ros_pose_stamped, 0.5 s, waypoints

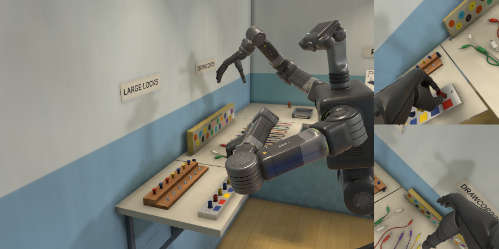R 480 -294 324, 0 0 -100, 100 0 0, 96, tips 15 -12 123, 21 106 124, 4 106 125, -13 107 122, -28 104 102. L 405 53 56, 2 0 -100, -99 13 -2, 2, tips 15 -34 124, 16 -58 126, 7 -44 65, -10 -42 58, -21 -41 53. Base. Camera 224 1294 583, 28 -92 -28, -96 -28 -4
right_pose: {position: {x: 0.4797, y: -0.2940, z: 0.3244}, orientation: {x: 0.707, y: 0.707, z: 0.001, w: 0.000}}
right_gripper: {position: 0.0960}
right_thumb: {thumb_x: 0.0149, thumb_y: -0.0121, thumb_z: 0.1231}
right_index: {index_x: 0.0211, index_y: 0.1057, index_z: 0.1242}
right_middle: {middle_x: 0.0039, middle_y: 0.1063, middle_z: 0.1253}
right_ring: {ring_x: -0.0125, ring_y: 0.1067, ring_z: 0.1216}
right_little: {little_x: -0.0282, little_y: 0.1044, little_z: 0.1022}
left_pose: {position: {x: 0.4055, y: 0.0528, z: 0.0556}, orientation: {x: -0.660, y: 0.751, z: -0.007, w: 0.010}}
left_gripper: {position: 0.0021}
left_thumb: {thumb_x: 0.0151, thumb_y: -0.0339, thumb_z: 0.1244}
left_index: {index_x: 0.0159, index_y: -0.0579, index_z: 0.1259}
left_middle: {middle_x: 0.0066, middle_y: -0.0442, middle_z: 0.0650}
left_ring: {ring_x: -0.0103, ring_y: -0.0420, ring_z: 0.0581}
left_little: {little_x: -0.0214, little_y: -0.0409, little_z: 0.0526}
base: {forward: 0.0000, left: 0.0000, turn_left: 0.000}

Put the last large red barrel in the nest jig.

right_pose: {position: {x: 0.4797, y: -0.2942, z: 0.3243}, orientation: {x: 0.707, y: 0.707, z: 0.000, w: 0.001}}
right_thumb: {thumb_x: 0.0149, thumb_y: -0.0120, thumb_z: 0.1231}
left_pose: {position: {x: 0.4038, y: 0.0539, z: 0.0537}, orientation: {x: -0.651, y: 0.758, z: -0.037, w: 0.015}}
left_gripper: {position: 0.0000}
left_thumb: {thumb_x: 0.0159, thumb_y: -0.0393, thumb_z: 0.1231}
left_index: {index_x: 0.0166, index_y: -0.0530, index_z: 0.1246}
left_middle: {middle_x: 0.0066, middle_y: -0.0444, middle_z: 0.0652}
left_ring: {ring_x: -0.0104, ring_y: -0.0422, ring_z: 0.0583}
left_little: {little_x: -0.0209, little_y: -0.0408, little_z: 0.0526}
base: {forward: -0.0001, left: 0.0000, turn_left: 0.000}
